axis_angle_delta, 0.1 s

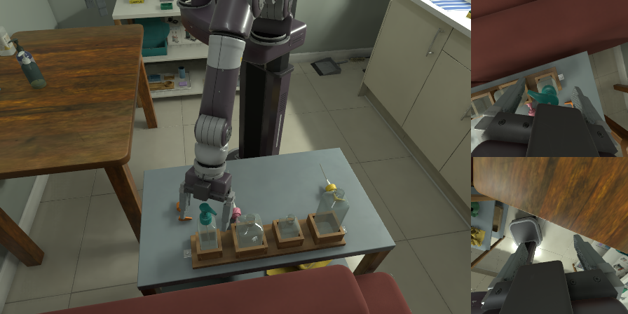R 345 -406 369, 0 0 -100, 0 -100 0, 94. L 548 453 172, 32 18 -93, 48 -88 0, 94. Camera 765 790 789, -48 -51 -72, -73 68 0

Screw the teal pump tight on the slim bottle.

right position: 0.0 0.0 0.0; rotation: 0.26 0.57 -0.78 0.1
left position: 0.0 0.1 -0.1; rotation: -0.50 0.82 0.29 13.9
